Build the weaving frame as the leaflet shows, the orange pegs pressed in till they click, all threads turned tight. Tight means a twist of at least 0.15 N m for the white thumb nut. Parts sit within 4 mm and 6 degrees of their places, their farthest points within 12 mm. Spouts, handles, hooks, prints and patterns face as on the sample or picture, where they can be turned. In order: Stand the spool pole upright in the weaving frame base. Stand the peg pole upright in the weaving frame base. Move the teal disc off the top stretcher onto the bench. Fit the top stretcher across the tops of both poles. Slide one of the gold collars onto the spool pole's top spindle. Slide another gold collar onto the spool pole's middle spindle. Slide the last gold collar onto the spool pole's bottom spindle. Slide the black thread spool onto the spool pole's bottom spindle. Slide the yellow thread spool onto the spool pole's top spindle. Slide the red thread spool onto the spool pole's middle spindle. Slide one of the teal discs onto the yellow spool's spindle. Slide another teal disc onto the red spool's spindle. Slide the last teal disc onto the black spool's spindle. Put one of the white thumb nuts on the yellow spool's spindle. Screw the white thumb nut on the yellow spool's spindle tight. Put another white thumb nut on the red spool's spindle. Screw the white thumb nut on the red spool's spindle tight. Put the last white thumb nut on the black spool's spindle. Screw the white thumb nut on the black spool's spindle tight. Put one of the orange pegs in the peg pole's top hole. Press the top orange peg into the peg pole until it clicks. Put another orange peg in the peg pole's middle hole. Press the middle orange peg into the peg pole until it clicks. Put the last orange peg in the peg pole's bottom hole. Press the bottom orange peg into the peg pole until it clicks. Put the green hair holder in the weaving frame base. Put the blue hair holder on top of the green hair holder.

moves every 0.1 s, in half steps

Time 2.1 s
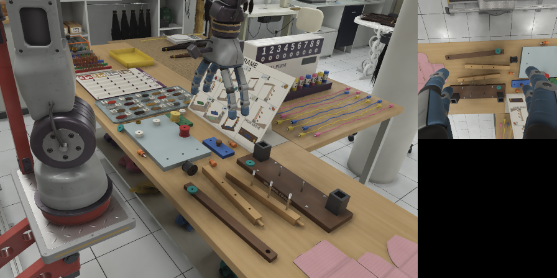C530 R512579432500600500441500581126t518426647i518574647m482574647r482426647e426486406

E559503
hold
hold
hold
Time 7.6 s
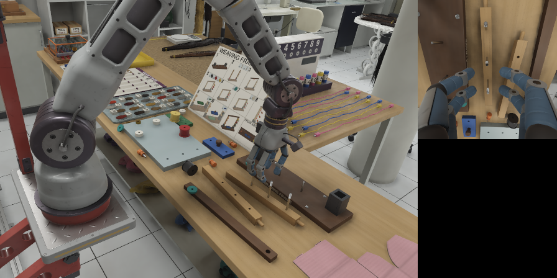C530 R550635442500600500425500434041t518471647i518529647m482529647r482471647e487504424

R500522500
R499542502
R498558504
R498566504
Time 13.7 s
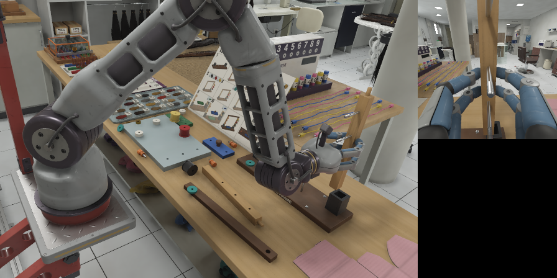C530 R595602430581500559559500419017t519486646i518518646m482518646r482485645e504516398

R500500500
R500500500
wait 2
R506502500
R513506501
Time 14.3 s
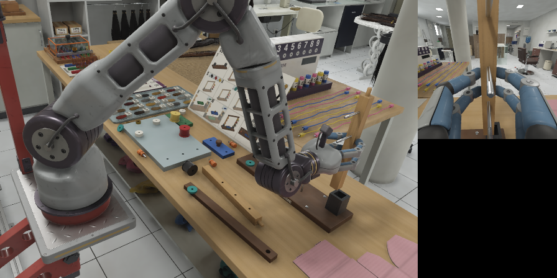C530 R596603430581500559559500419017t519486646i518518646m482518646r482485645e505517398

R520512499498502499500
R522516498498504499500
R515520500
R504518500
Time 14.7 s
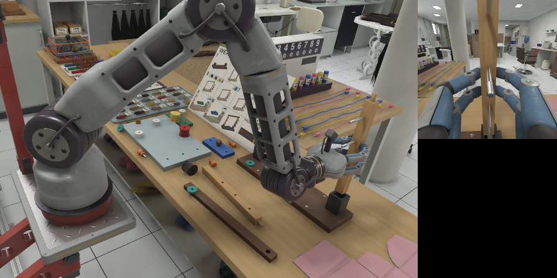C530 R600606430582500557557499418017t519486646i518518646m482518646r482485645e508520398

R500516500
R500516500
R500516500
R500516500
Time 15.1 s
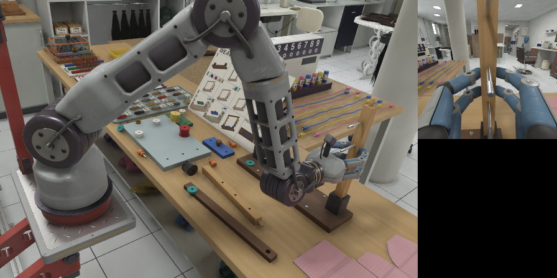C530 R600609430582500557557499418017t519486646i518518646m482518646r482485645e510523398

R500518500
R500518500499500502500
hold
hold
R497512501
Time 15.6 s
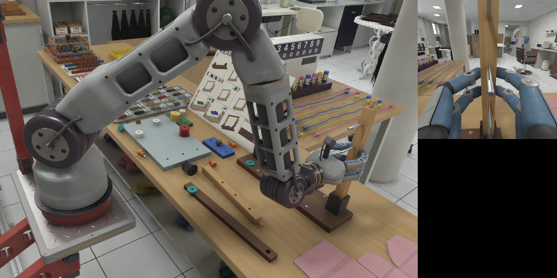C530 R600610430582500557557498418017t519486646i518518646m482518646r482485645e511523398

hold
hold
R500518500
R500526500
R500536500
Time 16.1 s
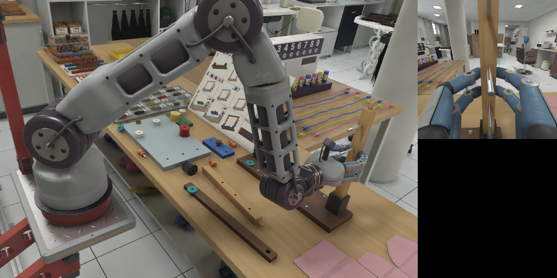C530 R600612430582499557557498418017t519486646i518518646m482518646r482485645e512525398

R497544501
R499552502
R499550502
R497542501
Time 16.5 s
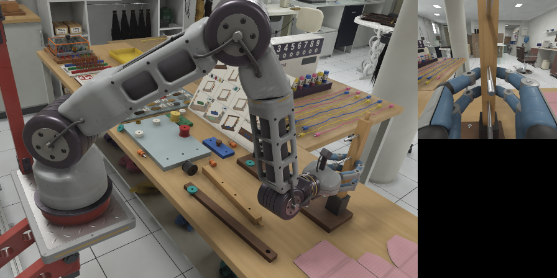C530 R600619430582499557557498418017t519486646i518518646m482518646r482485645e516530397

R498532499
Rt499536477i500448459m500449461r500547465
R499516502
hold
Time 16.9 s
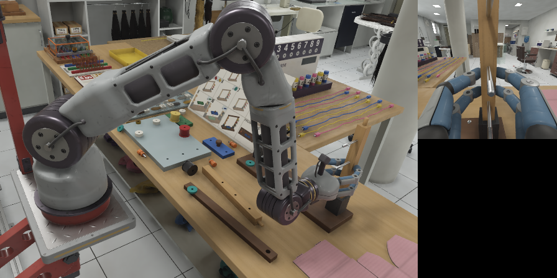C530 R600622429582499557557499418017t518486646i518518646m482518646r482485645e518532397

hold
R499514502
R499516502
R499516502
R499518502
Rt500538475i500449461m500450462r500548463
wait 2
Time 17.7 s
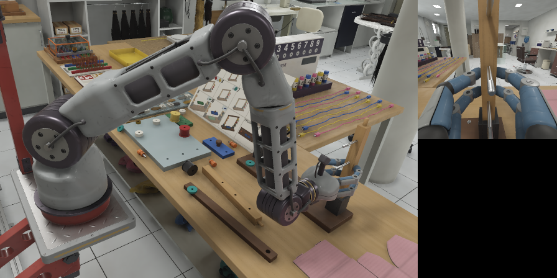C530 R600622429582499557557498418017t519486646i518518646m482518646r482485645e518533397

Rt500521490i500469485m500470485r500528485
Rt499500500i500499500m500499500r500501500
Rt500499500i500500501m500500501r500500501
Ri500500499m500500499
Rt500500499i500499499m500499499r500500499
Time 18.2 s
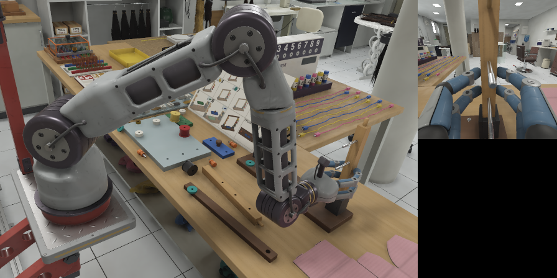C530 R600624430582500557557499418022t519484646i518521647m482521647r482483647e519534397

Rt500499500i500499499m500499499r500500499
Rt500495500i500503500m500503500r500496499
Rt500489501i500507500m500508500r500490500
Rt500489500i500510499m500511499r500489500
Ri500506500m500506500r500492501
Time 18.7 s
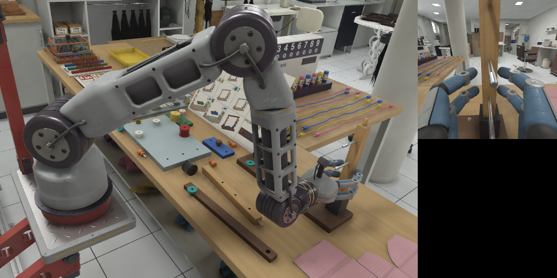C530 R600624430582500557557499418037t519474647i518527647m482527646r482475646e519534397

Ri500502500m500502500
hold
R500498500
R500496500
R501494498
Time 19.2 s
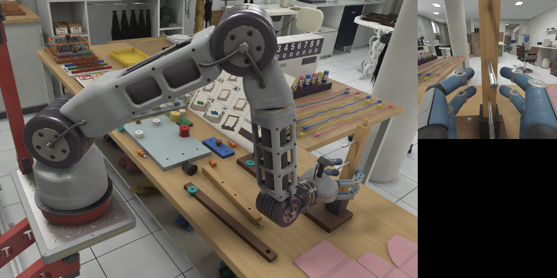C530 R600624430582500557557499418042t519471646i518529647m482529646r482471647e519534397

R501492498
R501492498
R500494500
R497496497
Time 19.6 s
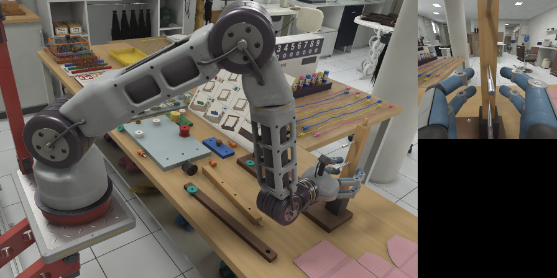C530 R600622429582500557557499418042t519471646i518529647m482529646r482471647e518532397

R492498494
R479500483
R460500471
R444500458
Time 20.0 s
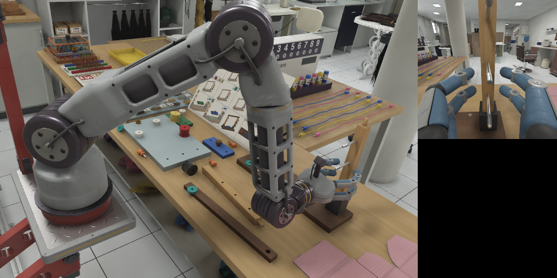C530 R595622426582500557557499418042t519471646i518529647m482529646r482471647e516531394

R435502454499500502500
R436504461500504511500
R445508475500508526500
R454514492500514541500
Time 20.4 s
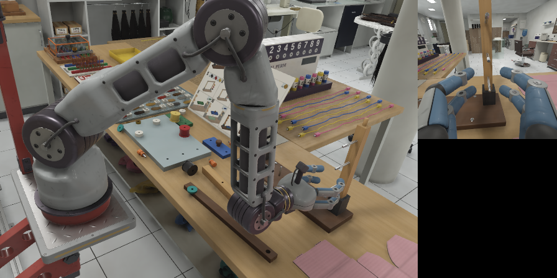C530 R582623418583508555555504416042t519471646i518529647m482529646r482471647e511525388

R458516502500522552500
R456520508502528557500
R454522507502530557500
R451524508505532556500
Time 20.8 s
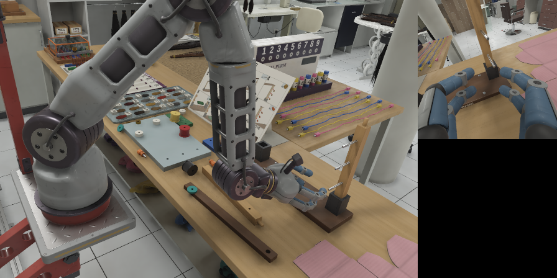C530 R572628418582541539533523408042t519471646i518529647m482529646r482471647e498511397

R451522510505536556500
R447522513508538555500
R442522515508540553500
R440524521507542551500
